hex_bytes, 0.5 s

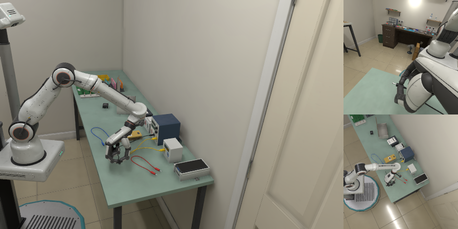R -200 882 1167, 16 91 -38, -93 1 -37, 0, tips 25 53 154, 26 77 156, 9 64 89, -14 60 80, -29 54 76. Base. Camera 962, 4 44 90, 100 -9 0

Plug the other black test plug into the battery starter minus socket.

4965D25719CF81C3FBFFF800800800800800800800800800800800800800800800800800800
